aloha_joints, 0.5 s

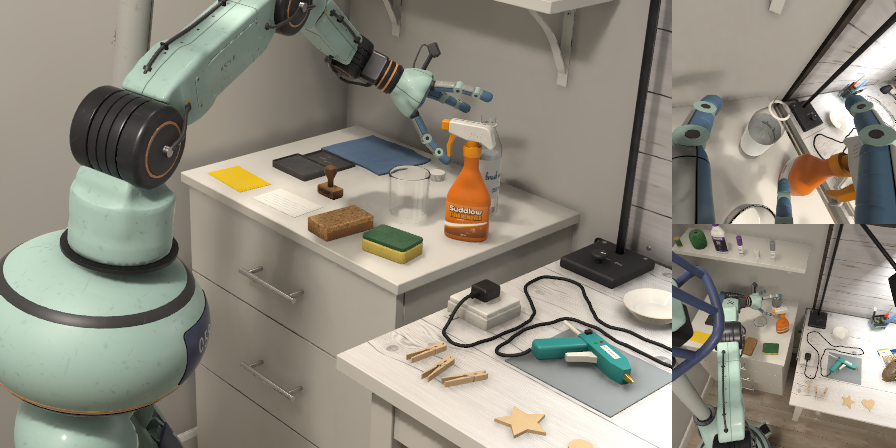R joints -66 62 60 97 -61 26, 462 600 191, 88 -2 -47, -2 -100 0, 142, tips 0 -82 147, 71 41 147, -71 41 147. Torso joints 282. Camera 348 -1417 870, -6 91 -41, 100 7 2
[-1.154, 1.074, 1.048, 1.700, -1.058, 0.446, 1.00, 0.000, -0.082, 0.147, 0.071, 0.041, 0.147, -0.071, 0.041, 0.147, 0.282]

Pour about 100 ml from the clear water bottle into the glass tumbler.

[-1.081, 1.246, 0.849, 1.678, -1.009, 0.414, 1.00, 0.000, -0.082, 0.147, 0.071, 0.041, 0.147, -0.071, 0.041, 0.147, 0.282]
